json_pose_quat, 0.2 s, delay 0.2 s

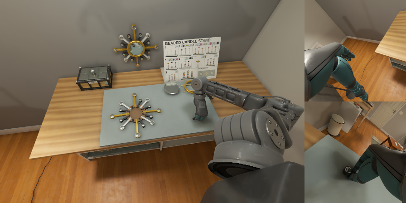R 75 -562 32, 0 1 -100, -50 87 1, 0, tips 15 36 125, 16 58 127, 6 44 74, -10 40 66. L 548 119 392, 0 0 -100, -100 0 0, 96, tips 15 12 123, 21 -106 124, 4 -106 125, -13 -107 122. Base. Head -68 54. Camera 188 -68 765, 22 -55 -81, -93 -38 0
{"right": {"position": [0.075, -0.562, 0.032], "rotation": [0.001, -0.256, 0.967, 0.004], "gripper": 0.000, "thumb": [0.015, 0.036, 0.125], "index": [0.016, 0.058, 0.127], "middle": [0.006, 0.044, 0.074], "ring": [-0.010, 0.040, 0.066]}, "left": {"position": [0.548, 0.119, 0.392], "rotation": [0.000, 0.707, -0.707, 0.000], "gripper": 0.096, "thumb": [0.015, 0.012, 0.123], "index": [0.021, -0.106, 0.124], "middle": [0.004, -0.106, 0.125], "ring": [-0.013, -0.107, 0.122]}, "base": [0.000, 0.000, 0.000], "head": [-1.184, 0.940]}

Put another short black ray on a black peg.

{"right": {"position": [0.074, -0.561, 0.037], "thumb": [0.016, 0.044, 0.122], "index": [0.017, 0.049, 0.123], "middle": [0.006, 0.044, 0.070], "ring": [-0.010, 0.040, 0.062]}}
